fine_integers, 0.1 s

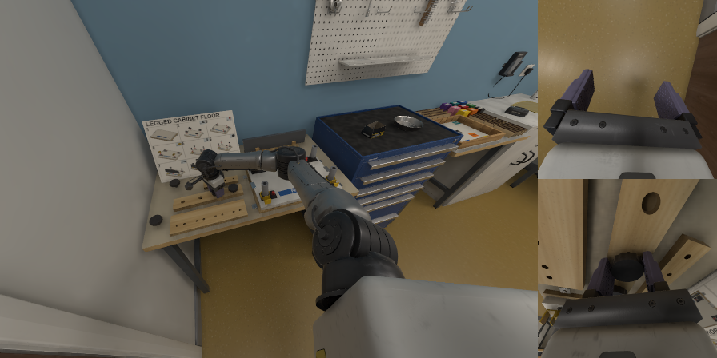R 456 -614 877, 0 -1 -100, 79 -61 1, 46. L 75 360 392, -31 44 -84, 93 31 -19, 94. Base. Head -85 44. Camera 167 -82 1491, 6 -72 -69, -100 -9 0
45621,-61361,87733,28145,13804,13,4593,7453,35973,39200,-15697,-20627,-2203,9400,0,0,0,-14823,7678

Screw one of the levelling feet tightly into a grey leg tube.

45518,-61367,88994,28084,13927,11,4125,7476,35990,39202,-15697,-20627,-2202,9400,1,-2,0,-14803,7690
